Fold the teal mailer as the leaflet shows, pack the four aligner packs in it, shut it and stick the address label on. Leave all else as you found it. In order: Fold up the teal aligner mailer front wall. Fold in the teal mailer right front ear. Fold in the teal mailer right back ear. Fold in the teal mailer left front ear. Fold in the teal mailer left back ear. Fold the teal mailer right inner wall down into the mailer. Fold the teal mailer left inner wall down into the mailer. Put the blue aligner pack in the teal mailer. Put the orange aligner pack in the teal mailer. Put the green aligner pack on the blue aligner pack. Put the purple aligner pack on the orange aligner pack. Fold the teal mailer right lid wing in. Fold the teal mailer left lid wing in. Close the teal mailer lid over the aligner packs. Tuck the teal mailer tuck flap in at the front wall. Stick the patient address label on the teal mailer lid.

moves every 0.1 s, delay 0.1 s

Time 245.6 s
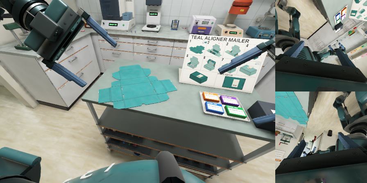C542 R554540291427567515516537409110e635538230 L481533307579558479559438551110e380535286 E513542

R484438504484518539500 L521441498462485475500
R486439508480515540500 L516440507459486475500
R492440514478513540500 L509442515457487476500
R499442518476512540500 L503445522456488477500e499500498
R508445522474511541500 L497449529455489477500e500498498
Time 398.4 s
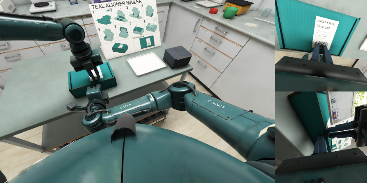C551 R456601337480526594494403525000e539579303 L453597343506600504592493538013e399518291 E495552

R523476493477502498500 L479464489
R523478499474502498528 L467475481499500501518e475490472
R524479507473502499500 L459484479e473494469
R526478513473501499524 L458487478499500502517e473498467
R530479521473501500500 L459488478499500502500e475501467
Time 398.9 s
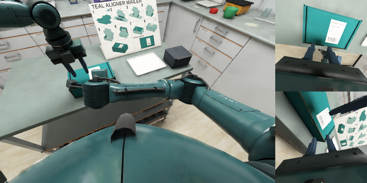C551 R468589335483564575495423564036e548575307 L440583335505600502592494538041e389513279 E495552

R533480527474500501520 L459488478499500502517
R534481529474500501500e523477511 L458488478499500502500
R533481528474500501520e525465514 L459488478499500502517
R534478528474500502500e525456514 L459488478499500502500
R531479525476500502500e519458510 L462489480499500502500
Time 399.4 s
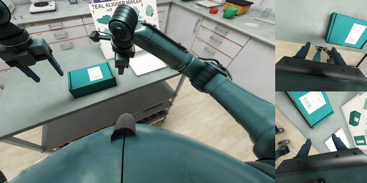C551 R486578349482592536496463593074e560564313 L417576323502600501593498538075e375516260 E495552

R519486515485500501500e510473505 L476493488
R506496505 L492498496499500501500
hold
hold
hold
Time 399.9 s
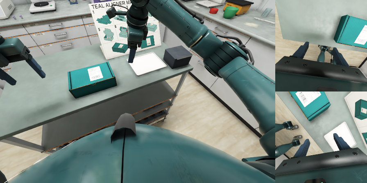C551 R495572355479597514496485599080e565552315 L407573318500600500593500537080e371519251 E495552

hold
hold
R499501499
hold
hold
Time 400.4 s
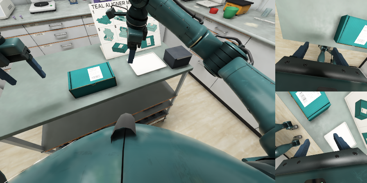C551 R495572355480597514496485599080e565552315 L407573318500600500593500537080e372519252 E495552

hold
hold
hold
hold
hold
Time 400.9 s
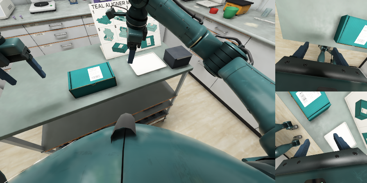C551 R495572355480597514496485599080e565552315 L407573318500600500593500537080e372519252 E495552

hold
hold
hold
hold
hold
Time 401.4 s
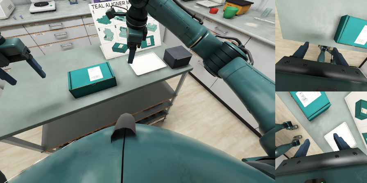C551 R495572355480597514496485599080e565552315 L407573318500600500593500537080e372519252 E495552

done
